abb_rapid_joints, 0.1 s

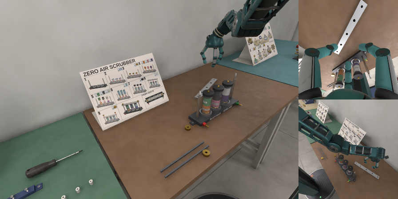R joints 47 46 48 36 -77 113, 512 -368 987, -1 0 -100, -95 -30 0, 63, tips 0 -40 152, 35 20 152, -34 20 152. Torso joints 811. Base. Camera -55 435 1336, 72 -44 -53, -56 -83 -8
MoveAbsJ [46.9,46.3,47.7,36.3,-77.2,113.1], vmax, fine, tool0;
g_MoveTo 62.9;
Set_thumb [0.0,-39.8,152.3];
Set_index [34.6,20.0,152.3];
Set_middle [-34.1,19.7,152.3];
Set_torso [811.0];
Set_base [0.0,0.0,0.0];

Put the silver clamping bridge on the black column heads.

MoveAbsJ [46.8,47.7,44.3,36.8,-75.2,111.3], vmax, fine, tool0;
g_MoveTo 63.1;
Set_thumb [0.0,-39.9,152.3];
Set_index [34.8,19.9,152.3];
Set_middle [-34.1,20.1,152.3];
Set_base [0.1,0.0,0.0];
